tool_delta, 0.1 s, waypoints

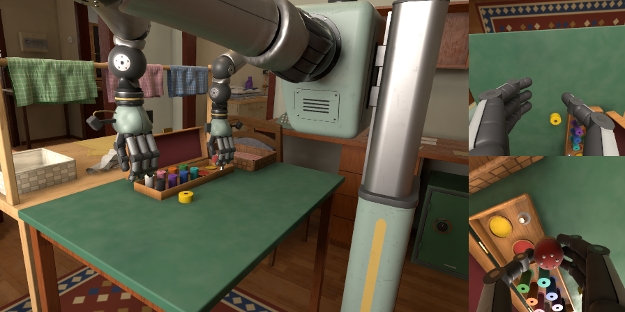R -44 313 1072, 1 100 -1, 61 -1 -79, 42, tips 0 -28 145, 23 25 146, 0 32 147, -23 25 146. L -223 231 682, 0 100 1, -75 -1 67, 49, tips 0 34 145, 23 -32 147, 0 -32 147, -23 -32 147. Base. Camera 389, 1 27 96, 100 -4 0

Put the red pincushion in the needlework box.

R486470502500500483485t500505499i500500500m500492498r500500500 L500500500500500500499t500500500i500501500m500501500r500500500 B500500500
